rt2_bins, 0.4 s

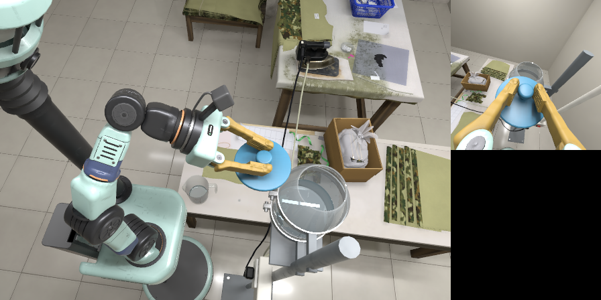R 322 117 1055, 91 -1 -43, -1 -100 0, 26. Camera 284 -98 1486, -5 45 -89, 99 13 1

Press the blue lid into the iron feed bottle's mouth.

0 189 119 125 126 114 128 254
